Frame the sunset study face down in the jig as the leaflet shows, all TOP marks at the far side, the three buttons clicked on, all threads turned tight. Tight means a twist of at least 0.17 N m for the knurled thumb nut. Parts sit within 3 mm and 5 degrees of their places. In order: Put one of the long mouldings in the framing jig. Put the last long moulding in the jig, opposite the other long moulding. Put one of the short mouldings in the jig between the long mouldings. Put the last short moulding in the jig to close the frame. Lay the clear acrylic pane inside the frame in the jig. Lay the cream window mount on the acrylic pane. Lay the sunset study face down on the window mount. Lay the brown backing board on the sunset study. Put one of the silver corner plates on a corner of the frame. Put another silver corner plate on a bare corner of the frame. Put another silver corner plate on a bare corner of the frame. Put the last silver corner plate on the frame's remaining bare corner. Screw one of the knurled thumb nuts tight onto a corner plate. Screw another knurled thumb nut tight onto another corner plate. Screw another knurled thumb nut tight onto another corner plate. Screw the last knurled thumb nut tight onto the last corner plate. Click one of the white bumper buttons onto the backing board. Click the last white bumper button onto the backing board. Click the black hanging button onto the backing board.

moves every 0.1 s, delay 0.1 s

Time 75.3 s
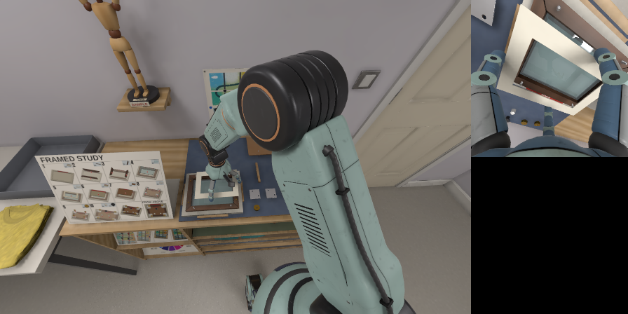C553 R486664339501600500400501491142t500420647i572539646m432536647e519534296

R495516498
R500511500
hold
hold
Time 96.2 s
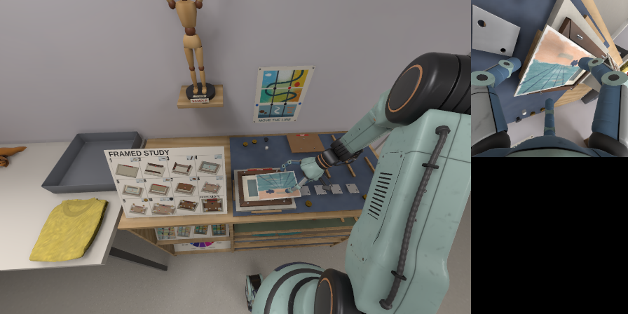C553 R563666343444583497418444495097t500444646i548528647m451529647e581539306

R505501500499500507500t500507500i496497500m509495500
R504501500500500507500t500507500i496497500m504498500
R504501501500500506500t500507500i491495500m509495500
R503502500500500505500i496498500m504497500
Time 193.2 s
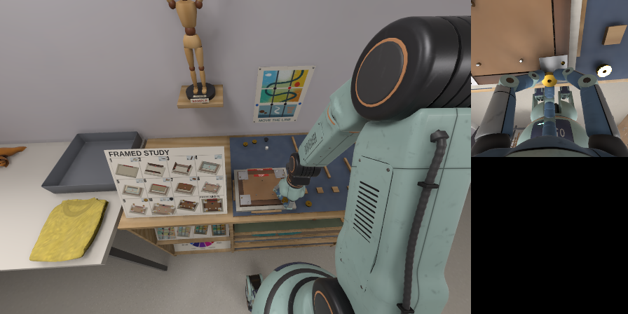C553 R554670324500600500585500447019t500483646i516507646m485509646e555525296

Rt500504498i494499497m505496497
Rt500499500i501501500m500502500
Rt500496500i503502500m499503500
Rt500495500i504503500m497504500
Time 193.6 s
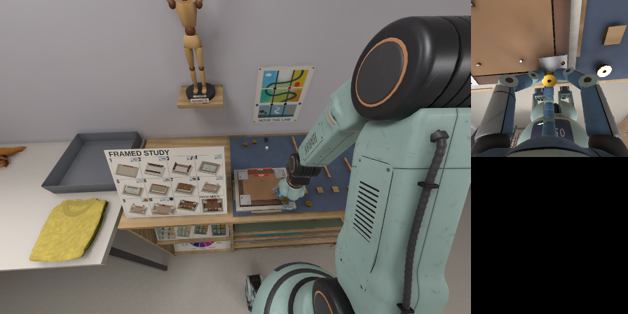C553 R554670324500600500585500447023t500480646i518508646m483509647e555525296

Rt500489500i509507500m492506500
Rt500492500i507506500
Rm495503500
Rt500499500
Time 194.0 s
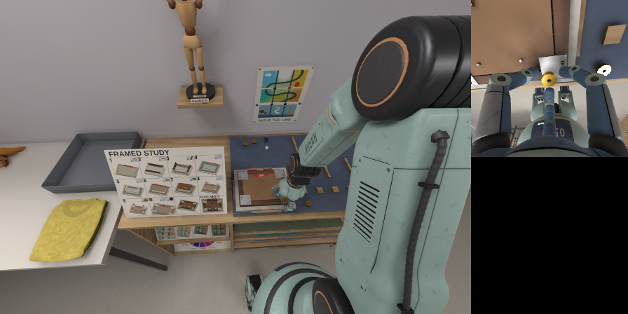C553 R554670323500600500585500447040t500471646i525513646m476514647e555524296

hold
hold
R500496500
R500492500
R500490499
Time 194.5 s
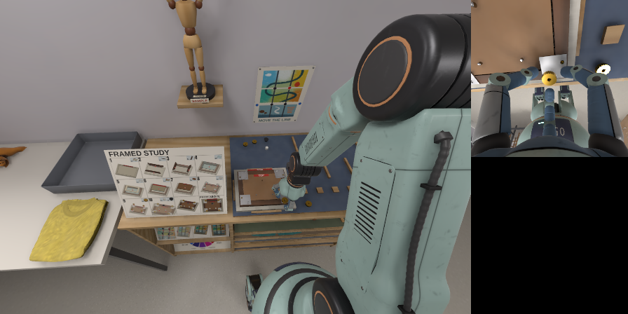C553 R554669323500600500585500447042t500471646i526514646m475515646e555524295

R500491500
R500495500
hold
hold
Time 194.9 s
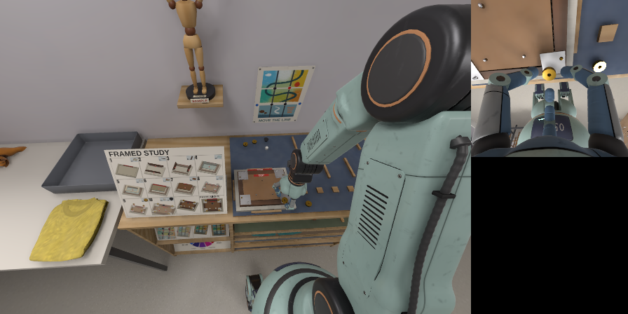C553 R554666323500600500585500447042t500471646i526514646m475515646e555522292

R500504501
R500508501
R500510500
R500509500
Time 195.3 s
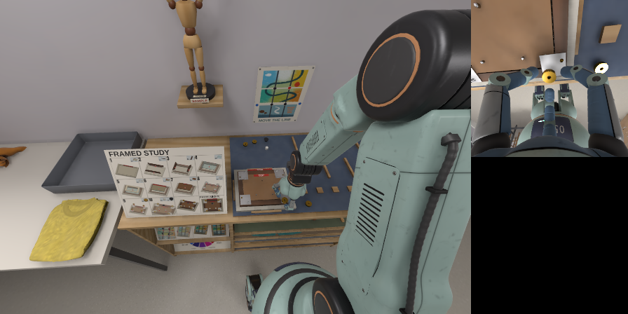C553 R554669323500600500585500447042t500471646i526514646m475515646e555524295

R500506500
hold
hold
Rt500504500i496498500m504497500
hold
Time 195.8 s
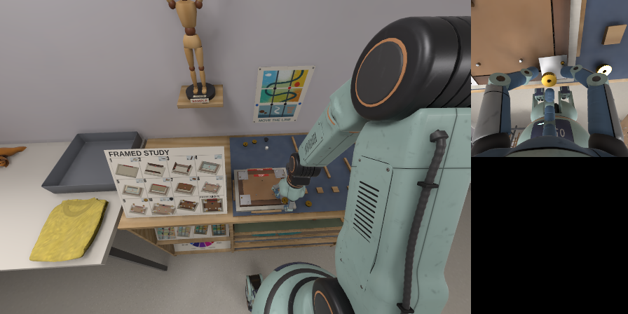C553 R554670324500600500585500447042t500471646i525514646m475515646e555525296

Rt500504500
Rm503498499
Rt500507498i491495497m509495496
Rt500503499i496498499m504498499
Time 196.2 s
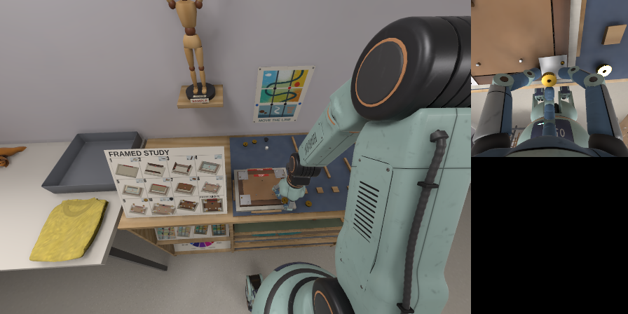C553 R554670323500600500585500447032t500476646i522512646m480512646e555525296

Rt500508497i490495496m509495496
Rt500497501i504502502m495503502
Rm494503502
Rt500495502i506503503m493504503
Ri503502501m497502501
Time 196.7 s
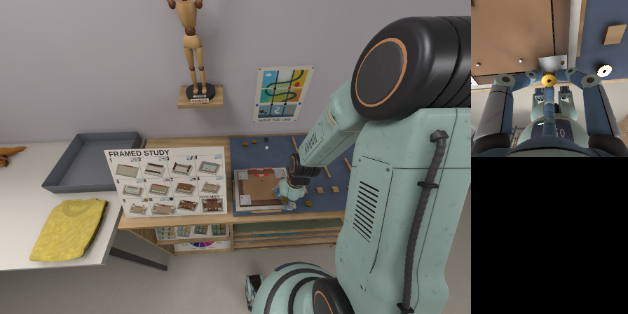C553 R554670323500600500585500447028t500478646i519511646m481511646e555525296

R500500500500498500500t500499500i501501500m501500500
R499500500500485500500
R499500500500472500500i499500500m501499500
R500499500500467500500
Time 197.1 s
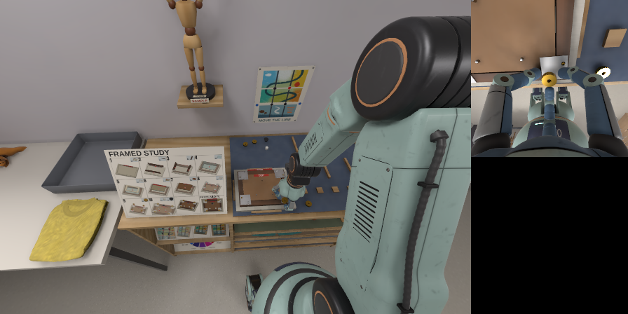C553 R554670324500600500590500456033t500476646i521512647m479513647e554525296

R500499500500468500500t500505500i495497500m505497500
R500500500500480500500t500510501
Rt500507501i495497500m505497500
Rt500505500i495497500m505497500
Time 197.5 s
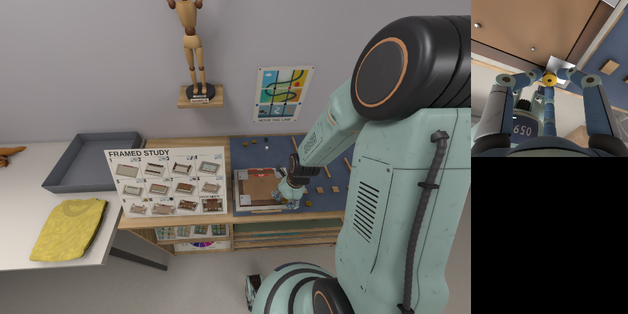C553 R554670324500600500600500497025t500480647i518510647m482510647e554524296

Ri499499499m502499499
Rt500509496i491495495m510494495
Rt500515492i484490490m517490489
Rt500519490i479488487m522487486
hold
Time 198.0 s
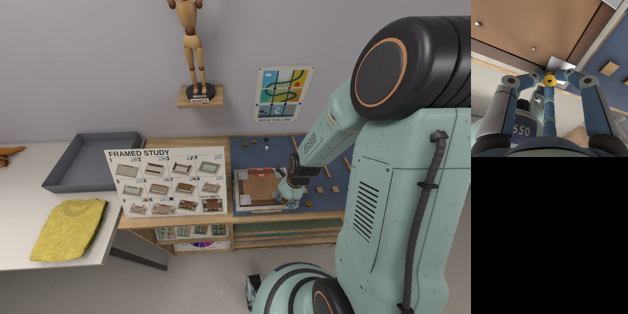C553 R554670324500600500600500497019t500484647i515509646m484508646e554525296

Rm521488487
Ri481487488
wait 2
R500499500500503500500
R500499500500506500500
R500500500500508500500
R500500500500508500500
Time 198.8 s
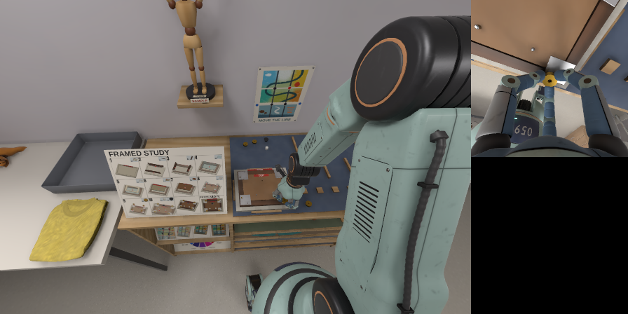C553 R554670324500600500600500492018t500484647i515509646m485509646e554525296

R501499500500508500500
R501499500500508500500
R500500500500508500500
R500500500500507500500i478491488m519486488
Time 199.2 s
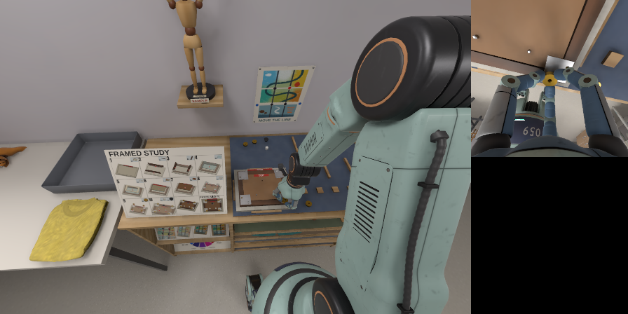C553 R554670323500600500598500478018t500484647i516507646m486510646e555525296

R500499500500506500500
R500499500500506500500
Rm517484488
hold
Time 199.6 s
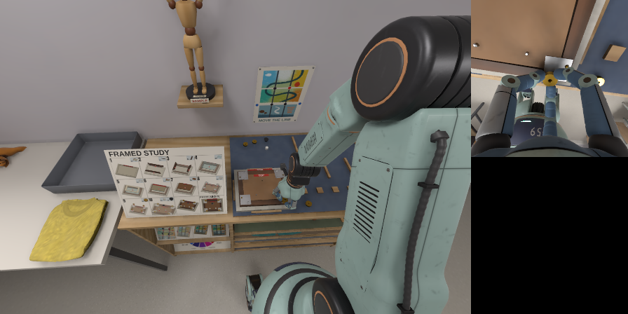C553 R554670323500600500596500470018t500484647i517507646m487511646e555525296

Ri477493488m516483488
hold
hold
R501500500500503500500
R501500500500507500500i476494487m516482488
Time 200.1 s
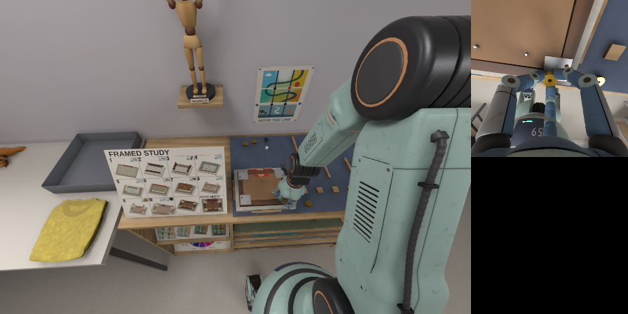C553 R554670323500600500595500469018t500484647i517507646m486510646e555525296

R500500500500508500500
R500500500500508500500
R500500500500507500500
R500500500500507500500
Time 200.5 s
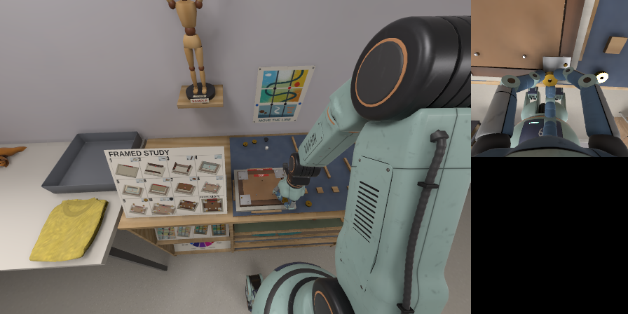C553 R554670323500600500591500459018t500484647i517507646m486510646e555525296

R501499500500507500500i476495487m515481487
R501499500500506500500
R500500500
hold
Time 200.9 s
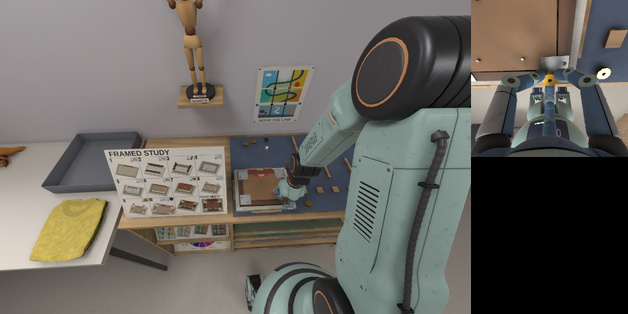C553 R554670323499600500588501452018t500484647i516507646m485509646e555525296

hold
Rt500509496i488497495m509491495
Rt500501500i500499500m501500500
Rt500498500i502501500m498501500
Rt500496500i503502500m496502500
Rt500494499i504504499m495502499
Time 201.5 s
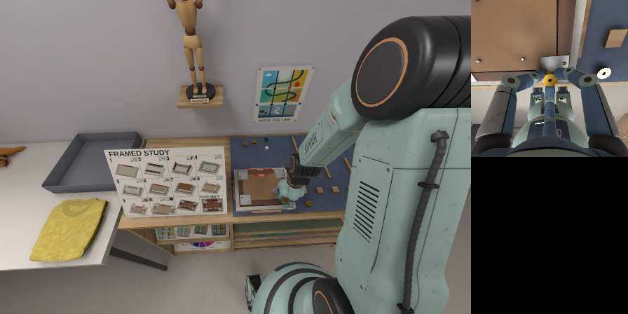C553 R554670323499600500587500452022t500482647i518507647m484510647e555524296

Rt500494499i504505500m495502500
Rt500496499i501503500m497501500
Rt500499500
hold
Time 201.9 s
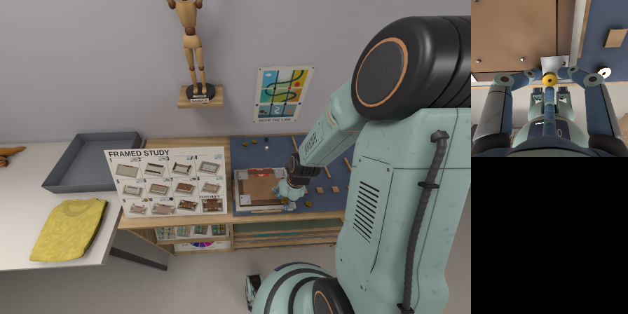C553 R554670323499600500587500451033t500475646i521512646m479512646e555525296

hold
R500491500
R499482502500499500500t500497500i502502500m497501500
R495480510500491500500
R490483521500480500500
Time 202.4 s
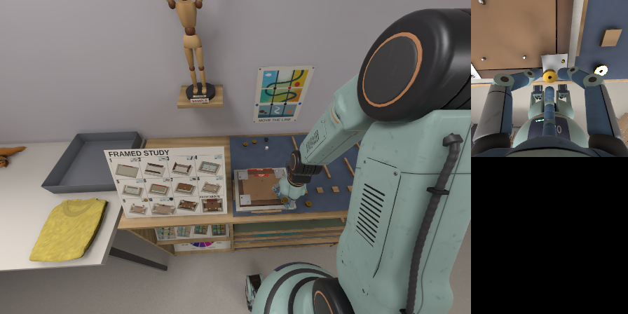C553 R554666324499600500588501452033t500475646i521512646m479512646e555522292

R484489534500469500500
R480497544500460500500
R477500551500454500500
R475500554500451500500
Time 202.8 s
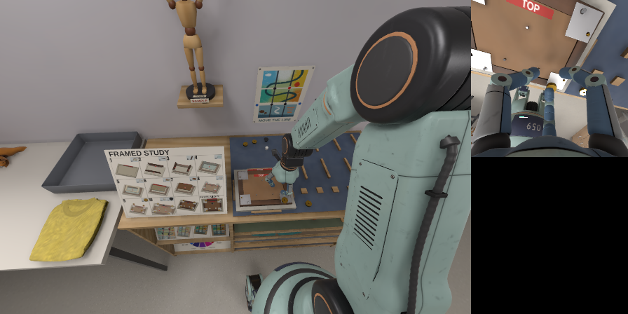C553 R547661338500600500600500494038t500473646i523514646m476513646e551523294

R474500555501449501500
R474501555501448501500
R474501554501449501500
R474500555501449501500
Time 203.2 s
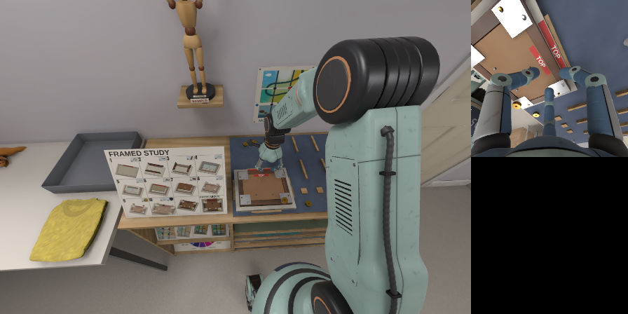C553 R536661361500600500576500565038t500473646i523514646m476513646e546533305

R474500555501449501500
R475500555501450500500
R475500554501450500500
R476501551501452501500
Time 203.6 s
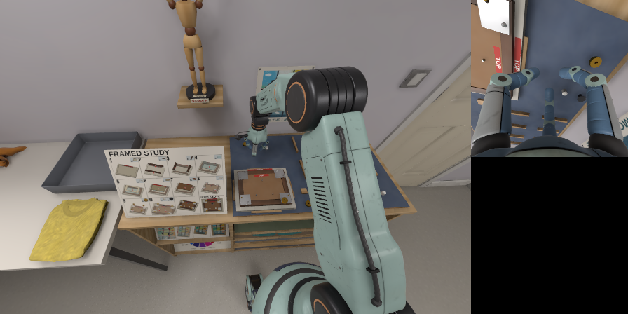C553 R525661385500600499509501600038t500473646i523514646m476513646e540548316

R480503544501459501500
R484507535501468501500
R490511521501481501500
R496514509501492500500
